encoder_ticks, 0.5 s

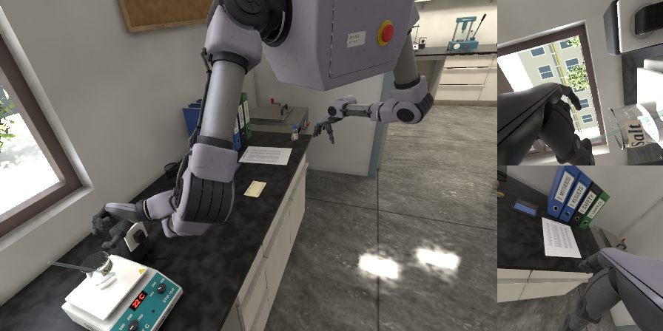R joints -17 23 99 19 -44 5, 387 -400 183, 0 0 -100, 100 0 0, 96, tips 15 -12 123, 26 106 124, 5 106 125, -16 106 122, -40 102 103. L joints -29 31 79 -67 -63 63, 234 644 263, -25 90 -35, -91 -34 -23, 33, tips 15 -13 113, 24 -79 112, 5 -43 73, -11 -40 65, -27 -38 59. Torso joints 737. Base. Camera -443 495 758, 76 -40 -51, -52 -85 -10
1854,2315,3176,2270,1542,2107,96,15,-12,123,26,106,124,5,106,125,-16,106,122,-40,102,103,1714,2396,2942,1282,1330,2767,33,15,-13,113,24,-79,112,5,-43,73,-11,-40,65,-27,-38,59,737,0,0,2048

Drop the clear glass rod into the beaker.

1854,2315,3176,2270,1542,2107,96,15,-12,123,26,105,124,5,106,125,-16,106,122,-40,102,103,1702,2351,3078,1287,1270,2645,38,15,-9,117,24,-83,117,5,-43,73,-11,-40,66,-27,-38,59,737,0,0,2048
